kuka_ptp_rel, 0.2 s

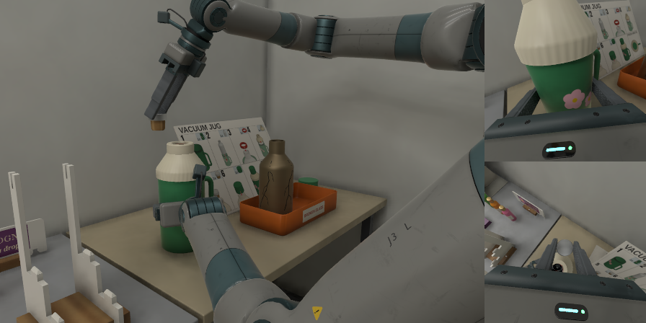R joints 98 44 -90 99 70 -75 55, 758 -250 323, 54 3 -84, 6 -100 0, 39. L joints 35 -2 -53 76 -152 23 -1, 705 -258 91, 59 -77 -24, -80 -60 0, 109. Torso joints 732. Camera 295 502 387, 31 -93 -21, -95 -31 0

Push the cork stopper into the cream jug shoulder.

R: PTP_REL {A1 0.07, A2 1.53, A3 -0.35, A4 6.17, A5 -1.33, A6 -1.92, A7 6.39}
R: GRIP(29.8)
L: PTP_REL {A1 0.04, A2 0.00, A3 -0.02, A4 -0.05, A5 0.05, A6 -0.02, A7 -0.01}
L: GRIP(99.0)
